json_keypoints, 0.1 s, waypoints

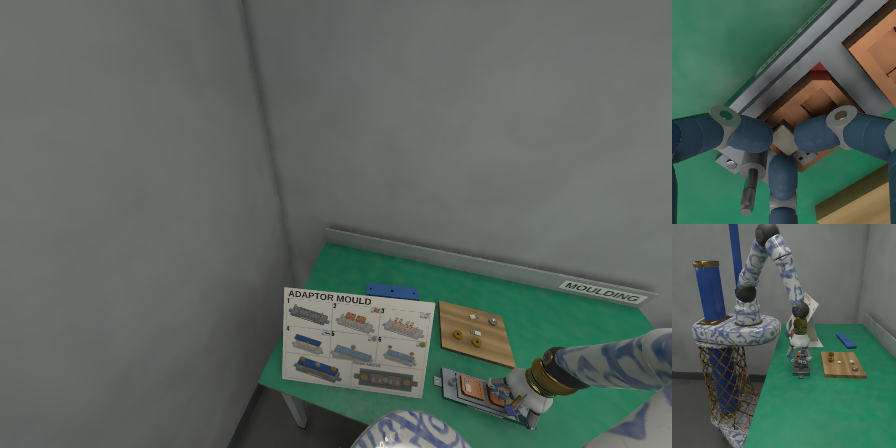R 393 -146 43, 0 1 -100, 89 46 0, 16, tips 0 -16 131, 14 8 132, -14 7 132. Base. Camera 15 192 813, 68 37 -63, 48 -88 0
{"arm": {"points": [393.1, -146.3, 162.6, 377.2, -153.9, 42.6, 408.8, -137.5, 42.7], "thumb": [0.0, -16.2, 131.5], "index": [13.7, 7.7, 131.6], "middle": [-13.7, 7.2, 131.6]}, "base": [0.0, 0.0, 0.000]}

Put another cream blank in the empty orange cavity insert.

{"arm": {"points": [393.2, -146.5, 163.2, 378.1, -153.7, 43.2, 408.0, -138.1, 43.3], "thumb": [0.0, -16.3, 132.0], "index": [12.7, 7.4, 130.3], "middle": [-11.9, 6.5, 130.7]}, "base": [0.1, 0.7, 0.000]}
